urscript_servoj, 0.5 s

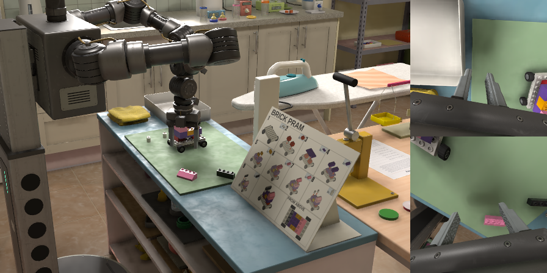R joints 99 28 -118 129 -66 -8 -39, 396 -202 99, 0 0 -100, 72 -69 0, 75. L joints 101 11 -124 79 -61 17 -35, 592 146 112, -1 0 -100, -25 -97 0, 27. Torso joints 716. Base. Camera -427 -1751 842, 47 80 -38, 86 -51 0
servoj([1.7316, 0.4908, -2.0657, 2.2487, -1.1503, -0.1469, -0.6842]) # right
rq_move(81) # right
servoj([1.7610, 0.1888, -2.1574, 1.3790, -1.0605, 0.2890, -0.6131]) # left
rq_move(192) # left
set_torso([0.716])
set_base([0.000, 0.000, 0.0000])

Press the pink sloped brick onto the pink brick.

servoj([1.6318, 0.7276, -2.1430, 2.3025, -1.1284, -0.3086, -0.5425]) # right
servoj([1.7593, 0.1890, -2.1583, 1.3777, -1.0592, 0.2884, -0.6144]) # left
